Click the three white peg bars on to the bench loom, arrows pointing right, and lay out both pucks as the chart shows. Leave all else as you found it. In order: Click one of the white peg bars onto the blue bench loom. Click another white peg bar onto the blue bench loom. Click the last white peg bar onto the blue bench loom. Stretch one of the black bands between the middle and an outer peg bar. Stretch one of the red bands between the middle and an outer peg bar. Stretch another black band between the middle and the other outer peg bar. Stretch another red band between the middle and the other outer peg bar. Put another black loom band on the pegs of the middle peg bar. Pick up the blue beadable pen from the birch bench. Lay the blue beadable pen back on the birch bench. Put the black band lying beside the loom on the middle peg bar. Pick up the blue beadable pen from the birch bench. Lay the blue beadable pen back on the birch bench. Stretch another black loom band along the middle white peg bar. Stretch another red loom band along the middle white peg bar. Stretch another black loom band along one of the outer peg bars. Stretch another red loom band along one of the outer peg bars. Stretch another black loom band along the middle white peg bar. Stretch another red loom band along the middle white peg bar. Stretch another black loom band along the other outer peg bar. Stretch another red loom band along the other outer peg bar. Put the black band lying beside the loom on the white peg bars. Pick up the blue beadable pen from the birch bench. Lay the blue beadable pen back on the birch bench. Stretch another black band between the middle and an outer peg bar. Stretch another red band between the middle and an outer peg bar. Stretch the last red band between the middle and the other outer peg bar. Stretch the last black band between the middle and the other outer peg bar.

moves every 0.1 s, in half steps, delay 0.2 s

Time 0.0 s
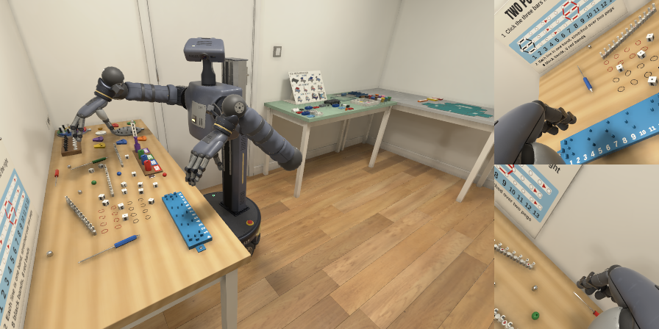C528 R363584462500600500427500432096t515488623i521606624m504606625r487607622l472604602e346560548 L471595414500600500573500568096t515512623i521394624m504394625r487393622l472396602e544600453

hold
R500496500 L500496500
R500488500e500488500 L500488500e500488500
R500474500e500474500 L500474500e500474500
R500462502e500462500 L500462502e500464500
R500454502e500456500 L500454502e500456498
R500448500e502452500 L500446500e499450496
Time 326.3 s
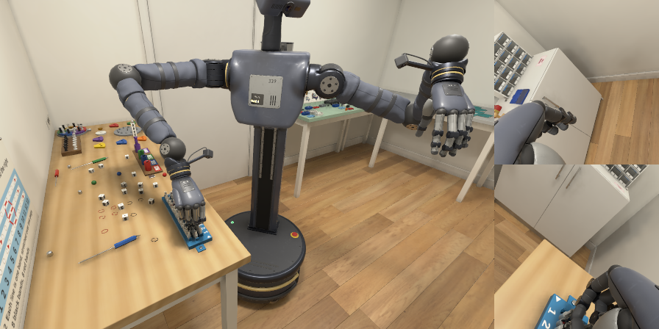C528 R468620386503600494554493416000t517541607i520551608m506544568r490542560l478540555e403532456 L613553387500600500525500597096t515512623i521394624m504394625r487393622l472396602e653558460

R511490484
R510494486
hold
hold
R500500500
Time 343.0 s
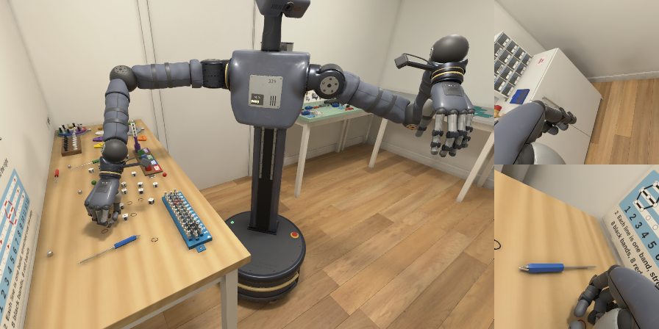C528 R400629391499600493494493400000t517536606i519558608m506543574r490540566l479539560e389537483 L613553387500600500525500597096t515512623i521394624m504394625r487393622l472396602e653558459

hold
hold
hold
R500504498
R500510498500502500500
R500516498
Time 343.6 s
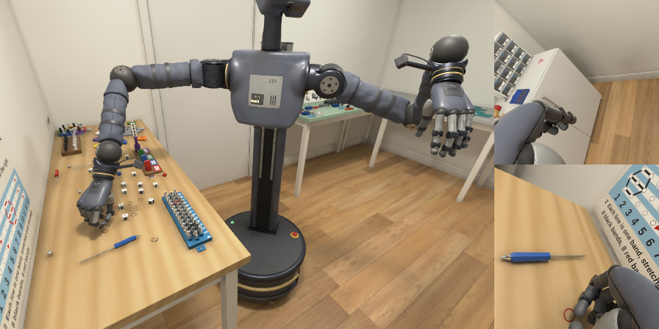C528 R397629391500600493491493401000t517536606i519558608m506543574r490540566l479539560e389537483 L614553387500600500525500597096t515512623i521394624m504394625r487393622l472396602e653558460

R499518496
R499516496
R500512498
R500508500
R500506500
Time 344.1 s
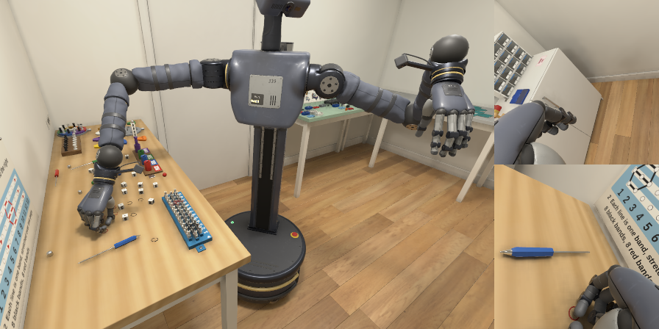C528 R397633390500600493490493401000t517536606i519558608m506543574r490540566l479539560e390540482 L614553387500600500525500597096t515512623i521394624m504394625r487393622l472396602e653558459

hold
hold
R500502500
Rt500499501
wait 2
Rt500502501i500496500
R500500500t500503501
Ri500495500
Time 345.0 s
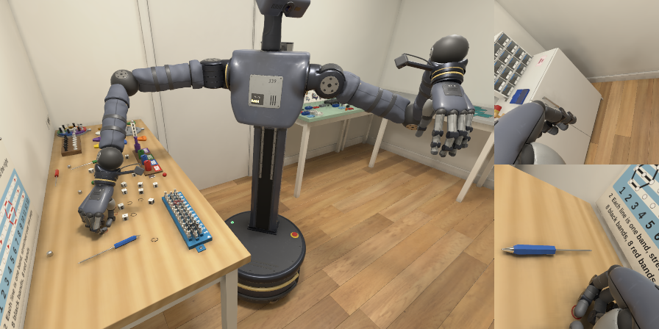C528 R397634390500600493490493401000t517537606i519557608m506543574r490540566l479539560e390541482 L614553387500600500525500597096t515512623i521394624m504394625r487393622l472396602e653558460

Rt500503500i500496500
Rt500504500i500495499
Ri501495499
Rt501504500
Rt501505499i501495498
Rt500505499i500498499
